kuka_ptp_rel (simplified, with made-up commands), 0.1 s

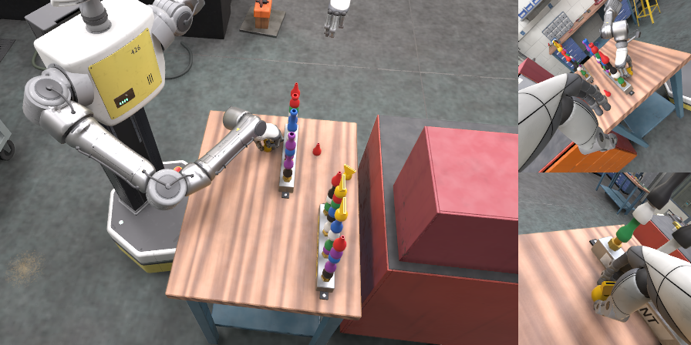R joints 65 6 -72 86 -137 60 -144, 454 256 20, 0 1 -100, 53 85 0, 25, tips 15 31 134, 26 72 135, 7 72 135, -11 44 68. L joints 1 110 -6 80 147 -82 -82, 439 639 297, 0 0 -100, -37 93 0, 42, tips 14 -21 134, 26 -80 135, 6 -80 135, -11 -43 71. Torso joints 741. Base. Camera 987 -465 1196, -34 43 -83, 78 62 0

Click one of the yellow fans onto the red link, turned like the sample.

R: PTP_REL {A1 0.18, A2 -0.01, A3 0.10, A4 0.04, A5 0.15, A6 0.14, A7 0.02}
R: GRIP(9.7)
R: SET_index({index_x 0.1, index_y -1.0, index_z 0.0})
R: SET_middle({middle_x -0.2, middle_y -1.3, middle_z 0.1})
R: SET_ring({ring_x 0.0, ring_y 0.1, ring_z -2.2})
L: GRIP(42.0)
